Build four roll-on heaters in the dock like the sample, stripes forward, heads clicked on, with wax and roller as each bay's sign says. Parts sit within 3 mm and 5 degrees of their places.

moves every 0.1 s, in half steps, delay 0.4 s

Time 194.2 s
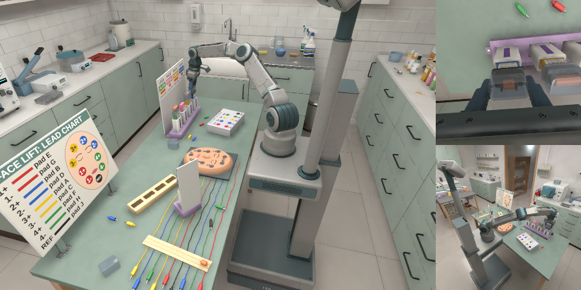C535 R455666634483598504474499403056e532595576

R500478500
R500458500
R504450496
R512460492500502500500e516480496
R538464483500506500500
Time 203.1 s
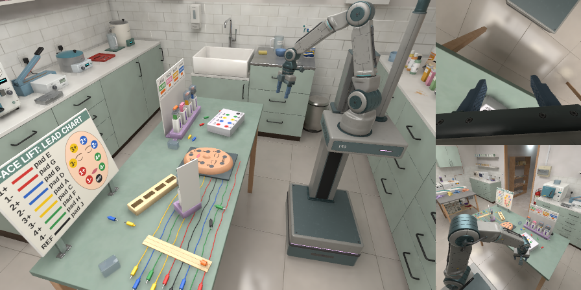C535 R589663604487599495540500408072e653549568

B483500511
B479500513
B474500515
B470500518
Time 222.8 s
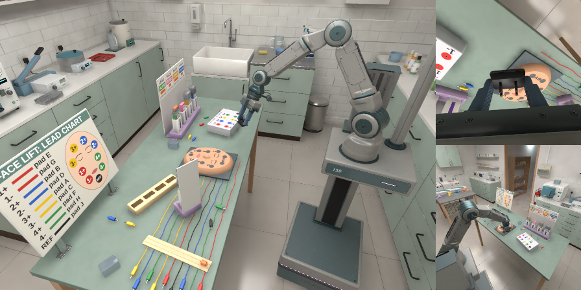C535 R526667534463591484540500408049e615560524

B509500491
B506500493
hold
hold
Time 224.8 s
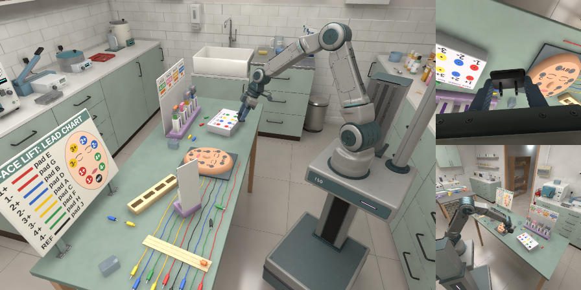C535 R525667547460591496509500400049e607560510

B552496413
B551496411
B550496412
B549496415
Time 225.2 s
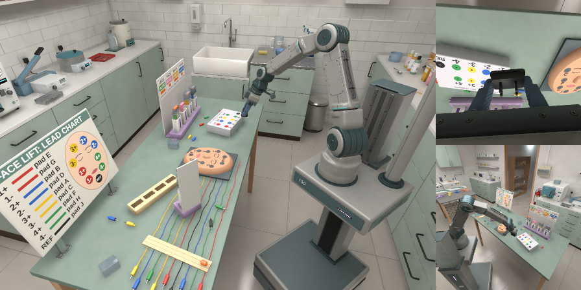C535 R531667561460591506486500401049e602560505

B547496419
B544496424
B541497430
R500500500 B538497437
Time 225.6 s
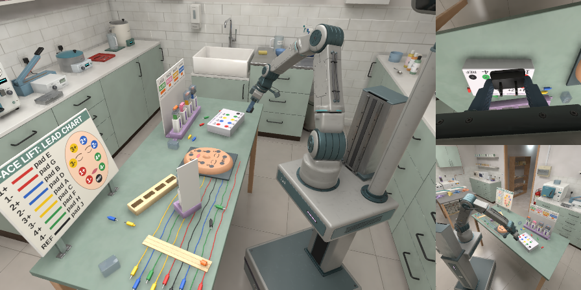C535 R540667572463591515462500407049e595560501

R498500500 B534497444
B529498450
B524498460
R500500500 B519499468
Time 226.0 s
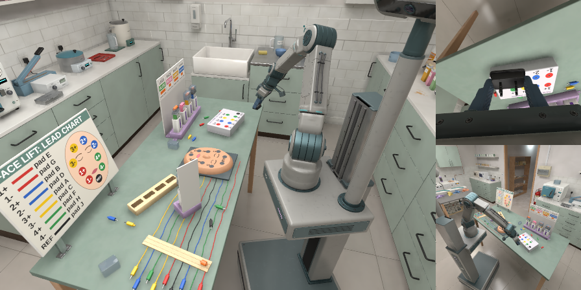C535 R551667581467591523443500418049e588560499

B514499476
B509499485
R498500500
hold
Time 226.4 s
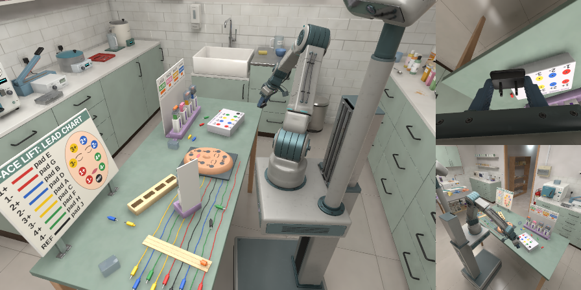C535 R558667585470591528431500427049e584560499

hold
hold
hold
R496500500 B500500500
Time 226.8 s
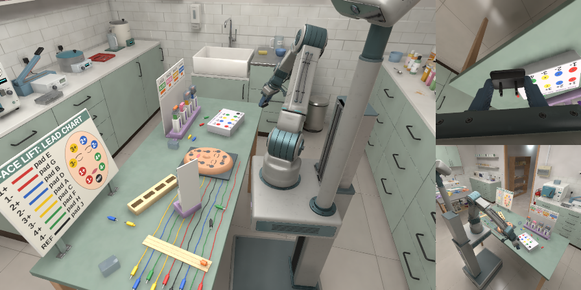C535 R559667586472591529428500430049e581560499

R478496501500496500500
R452490499500494500500
R418484500500488500500
R392480499500486500500
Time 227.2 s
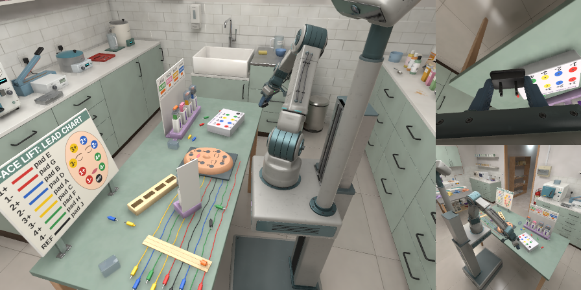C535 R559667586472591529428500430049e582560499

R372478501500482500500
R362478502500482500500
R358478502500480500500
R358478502500480500500
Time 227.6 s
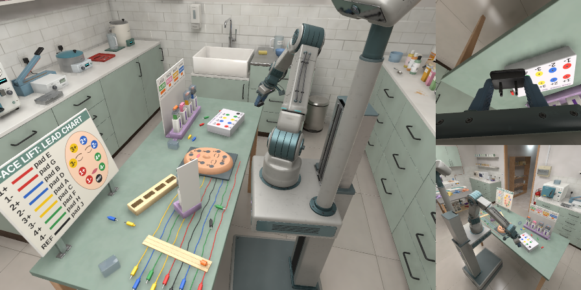C535 R551666586471591528431500428049e578559499

R358480502500480500500
R358482502500482502500
R358484502500482502500
R358486504500482500500
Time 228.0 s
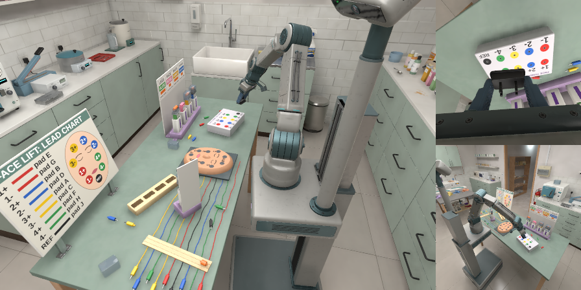C535 R524661586468592524441500419049e567559502

R358488504500480500500
R358492506500480500500
R358498508502482502500
R360504510502482502500
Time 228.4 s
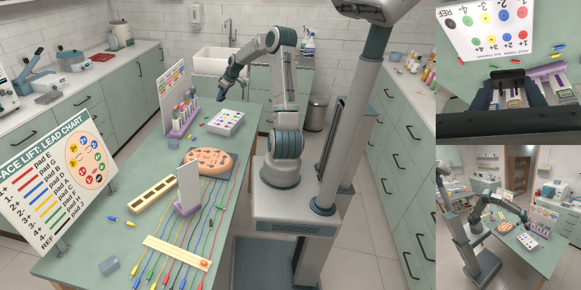C535 R496658586464592519452499412049e555563507

R372514511500484502500
R390522515500486500500
R424530516500492500500
R454530513502496500500
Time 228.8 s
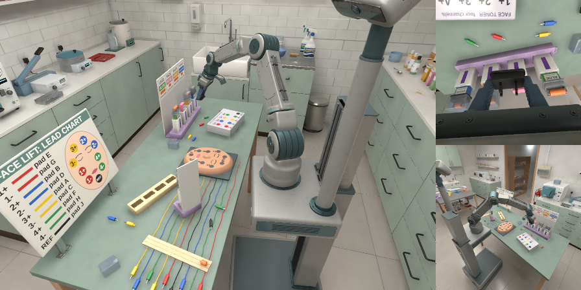C535 R467656587463592514464499407049e540571514

R482518506
R496506502
hold
hold
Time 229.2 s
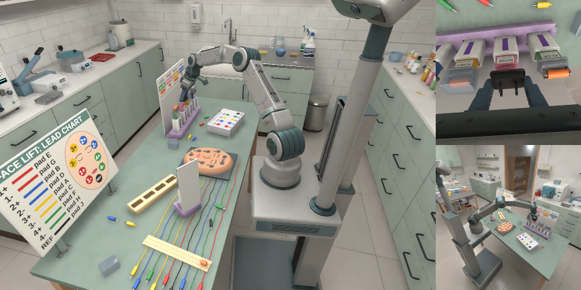C535 R445660590462592510473499404049e525585520

hold
R502510502
R502518504
R502524504
R500522502
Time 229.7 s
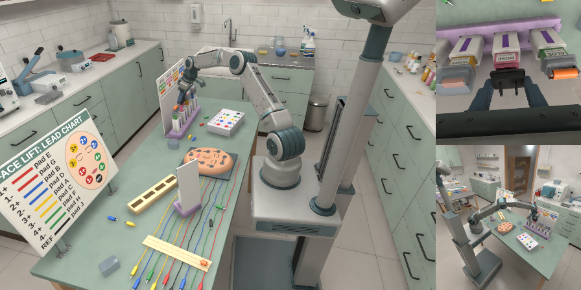C535 R442663591461592510474500403049e523588521

R500522498e506510510
R500522498e506510510
R502526500e502510508
R500532498
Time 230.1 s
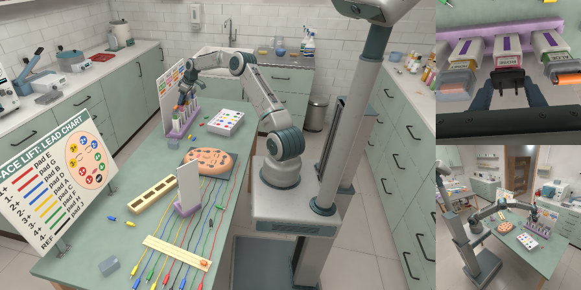C535 R443666591461592510474500403049e523589522

R500530498
hold
R498516498
R498506498
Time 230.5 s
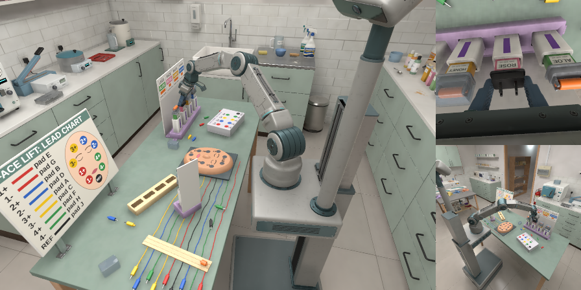C535 R443668591460591511474500404049e524590523

R498498498
R500492498
R500490498
hold
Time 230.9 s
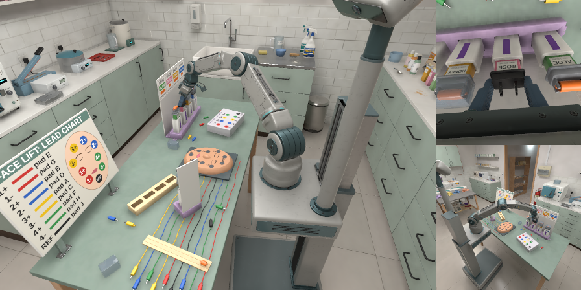C535 R443668591460591511474500404049e524590523

hold
hold
R500502500
R500506500
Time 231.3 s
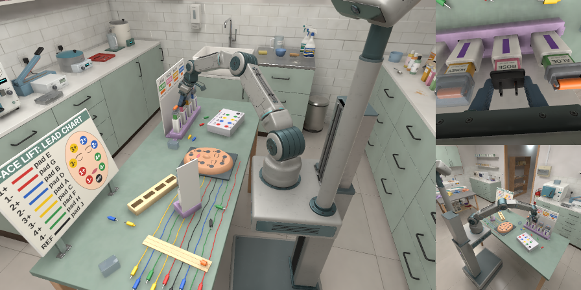C535 R443668591461592510474500403049e524590523

hold
R500502500500500500511
hold
hold
hold
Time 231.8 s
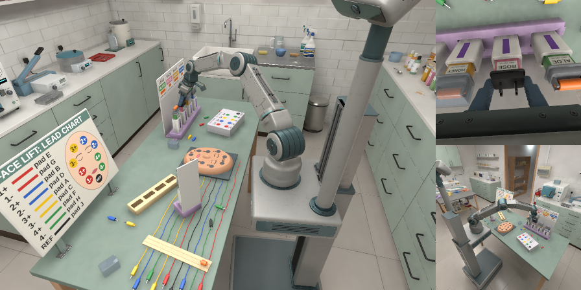C535 R443668591461592510474500403049e524590523

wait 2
R500478500
R500456498
R502444494
R508448488500498500500
R515442472498494498500
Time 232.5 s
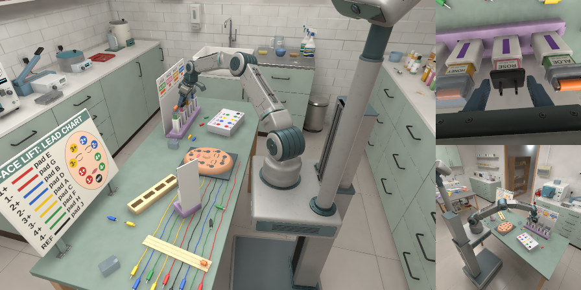C535 R443668591461592510474500403060e523590523

R523430449498488496500
R530420417498478494500
R533420395498470490500
R535428379498462488500
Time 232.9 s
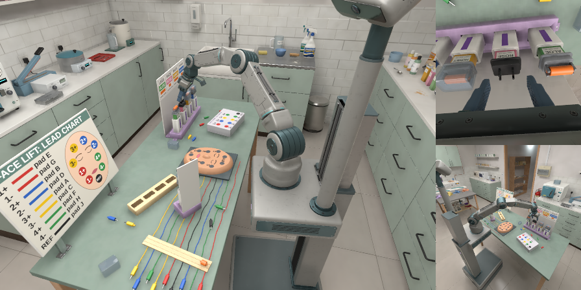C535 R443659590461592510474500403060e525586521

R534438371500456486500
R534448367500452484500
R534454363502450482500
R532462361502450482500
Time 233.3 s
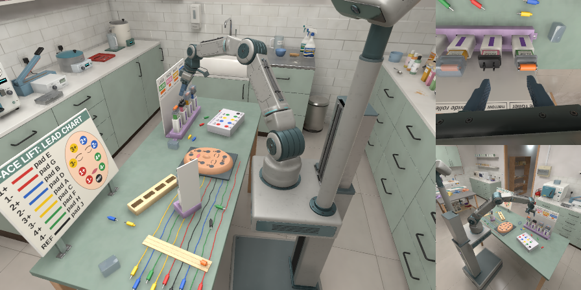C535 R449644576464593504487500401060e531572512

R532466359504448482467
R530470359506446482500
R530476359508446484500e524462419
R530482359508446484500
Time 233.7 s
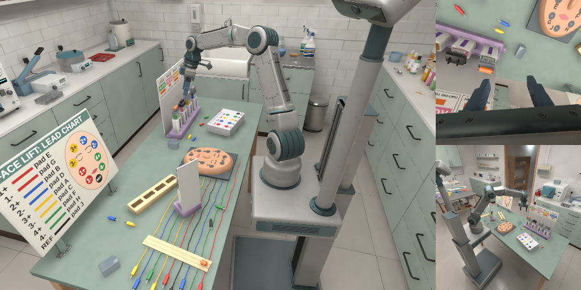C535 R456633550473596495519500402060e538559497

R530484361510444484500
R528488359512442486500
R526492359514442488500
R526496361514444490500
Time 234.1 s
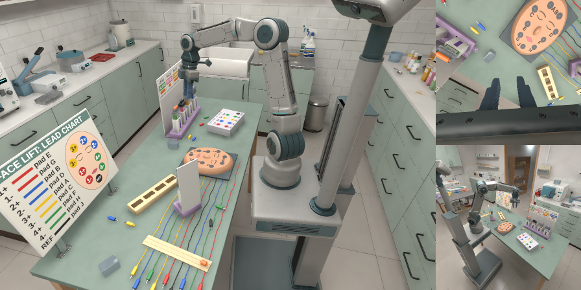C535 R462627522487599493552501415027e543550480

R524500363516444490500
R522506363516444492500
R522508363516442494500
R522512363516442496500e542506413
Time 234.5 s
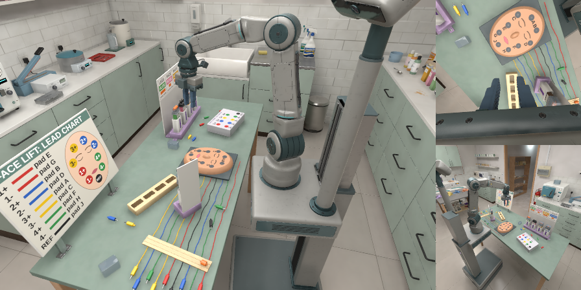C535 R468624494498600499581501441027e548544461

R520518363518444498500e542510423
R518524365518444500500e542512437
R516528366518444502500e539510455
R514532370518444504500e531508469
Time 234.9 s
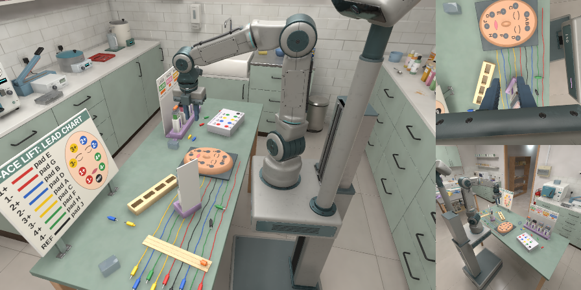C535 R473625466502599511597500477027e555543441

R514538368516444504500e519506477
R512546370514446506500e509506480
R513554372514448508500e503508470
R511564376514448510500
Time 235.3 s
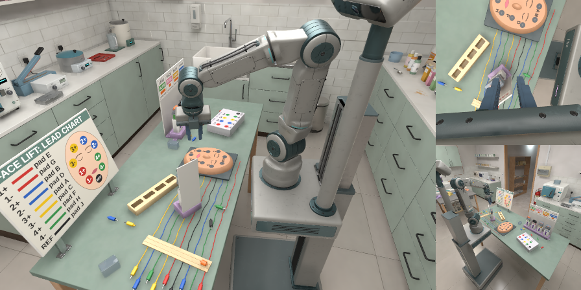C535 R477629439496597523599500517027e563545428

R509572378512450510500e496520442
R507582384510452510500e486522440
R505590390506454512500e488528430
R505600400504460510500e505546406
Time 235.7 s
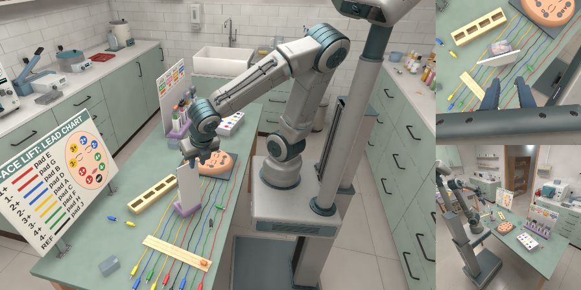C535 R480638413482593531585499552027e566547423

R508610410504464510500e515562390
R504620426504470508500
R502626442502476508500
R499624462500484506500
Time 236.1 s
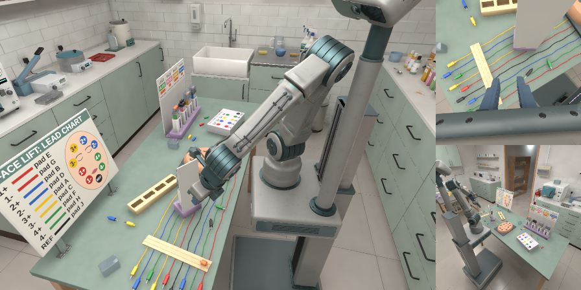C535 R482654390465589529563499577027e565552409

R499614474500488504500
R498588488
R498560496498498500500
R500528500
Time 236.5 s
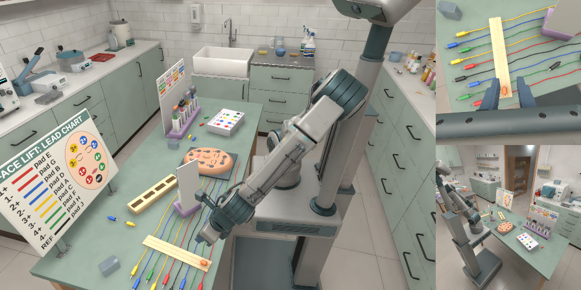C535 R484678374454586524545499589027e567566387

R500510502
hold
hold
hold
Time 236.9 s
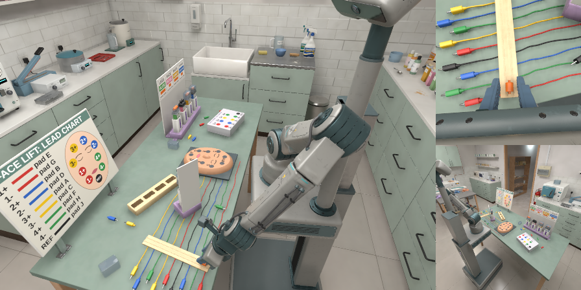C535 R484696370451585522541500591027e566579374

R502508498500506500500
R504518498500512500500
R504524498500512500500
R502524500500508500500
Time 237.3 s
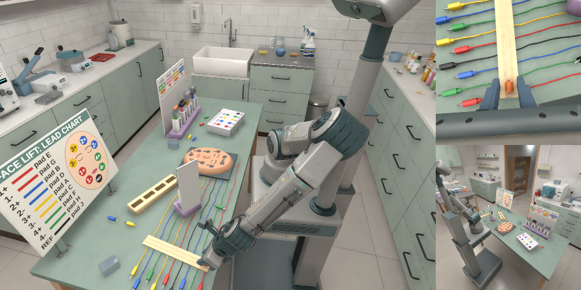C535 R484698371451585521540500591027e565579374

R500520500
R500518500
R500510500
hold
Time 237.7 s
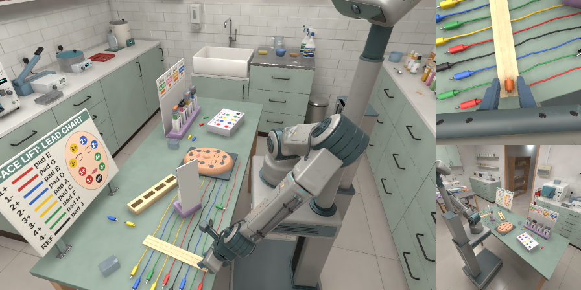C535 R485701370453585525546500589027e565582372

hold
R500500500500500500497
hold
R500500500500500500497
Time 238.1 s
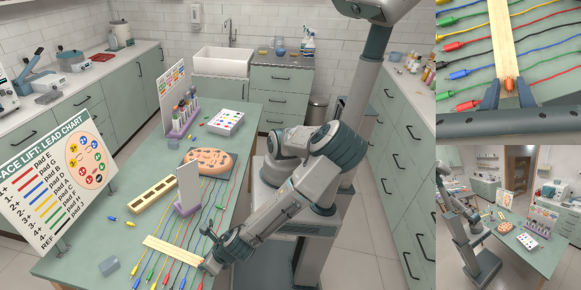C535 R485704370453585525547500588027e564585370

hold
R500500502500500500497
hold
R500500500500500500497
R500498500
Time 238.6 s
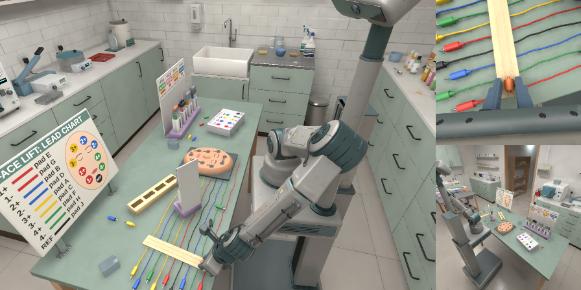C535 R485704370453585525547500588021e564585370

hold
hold
hold
R500500500500500500510
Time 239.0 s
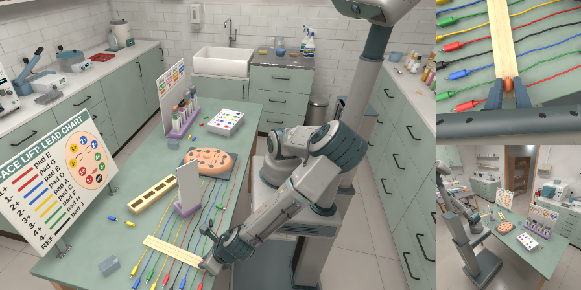C535 R485704370453585525547500588017e564585370

hold
hold
hold
R500492500
R500480500
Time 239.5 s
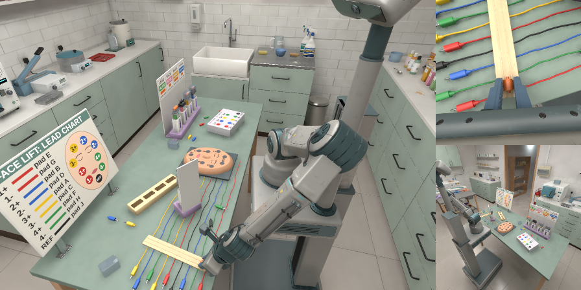C535 R485704370453585525547500588023e564585370

R500470502
R500468502
R500476500
R500486500
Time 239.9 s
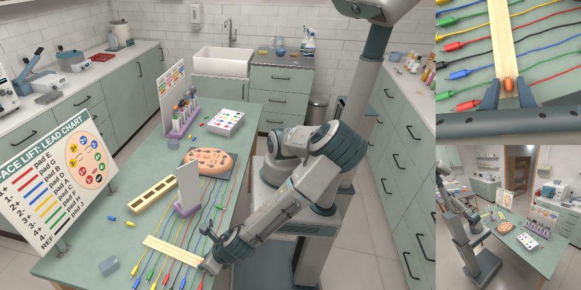C535 R485704370453585525547500588027e564585370

hold
hold
hold
R500510498500496500500
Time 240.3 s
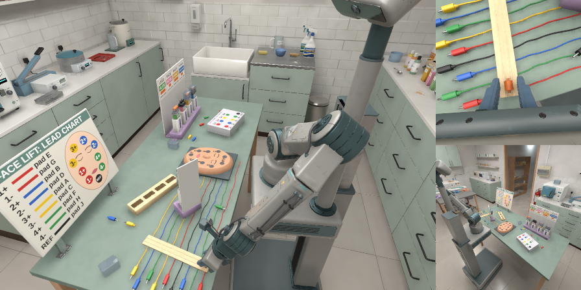C535 R485698370453585525547500588027e565580373

R500520498500494500500
R500526500500494500500
R500524500500496500500
R500518500
R498514500
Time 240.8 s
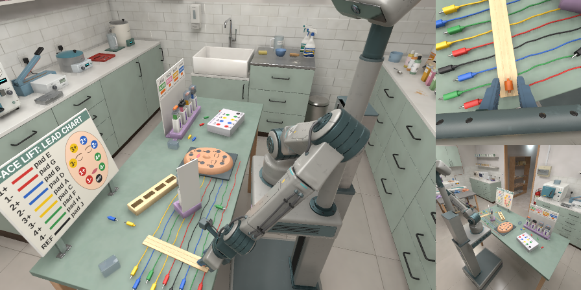C535 R485698370453585524546500589027e565580373

R500508500
R500504500
hold
R500500500500500500497
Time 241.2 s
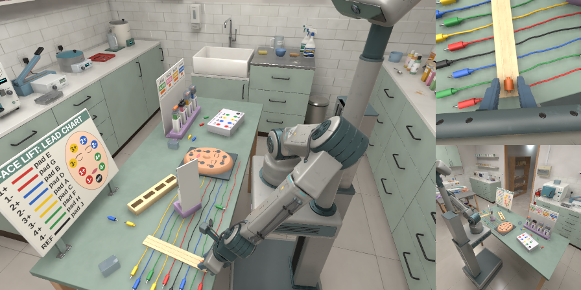C535 R485703370452585523544500590027e565584371

hold
hold
R500500500500500500497
hold
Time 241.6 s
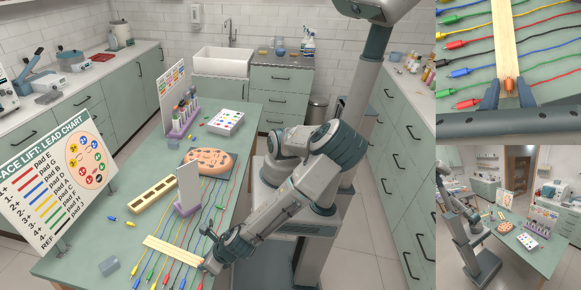C535 R484704370452585523544500590027e564585370

R500500500500500500497
hold
R500500500500500500497
hold
